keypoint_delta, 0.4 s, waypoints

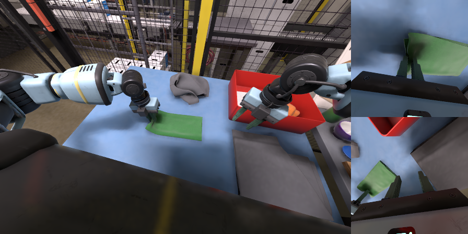R 248 362 237, -17 98 4, 80 16 -58, 46. L -110 463 320, 17 98 -2, 98 -17 -14, 11. Base. Head 14 54. Camera 500, 0 81 58, 100 0 0

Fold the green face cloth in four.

R500500500 L522469497485503501496499500 B500500500
